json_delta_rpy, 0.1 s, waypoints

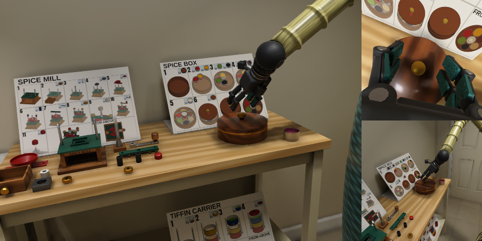R 706 -260 131, 63 -15 -76, -25 -97 -1, 73. Camera -13 548 426, 77 -56 -31, -61 -79 -7

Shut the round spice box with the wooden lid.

{"arm": {"position": {"x": -23.6, "y": 5.8, "z": 39.9}, "rotation": {"roll": -0.1, "pitch": 0.1, "yaw": -0.1}, "grip": 0.73}}
